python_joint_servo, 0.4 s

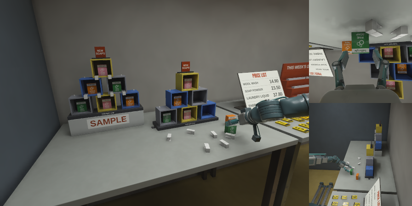R joints -39 69 48 49 -61 -45 84, 637 301 70, 81 -13 -57, 16 99 0, 67. Torso joints 706. Base. Camera 75 904 400, 92 -27 -27, -30 -95 -4
arm.servo_j([-0.687, 1.212, 0.048, 0.049, -1.058, -0.785, 1.471])
arm.gripper.move(0.067)
torso.move(0.706)
base.move(0.000, 0.000, 0.000)

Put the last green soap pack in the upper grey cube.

arm.servo_j([-0.676, 1.174, 0.055, 0.056, -1.092, -0.756, 1.513])
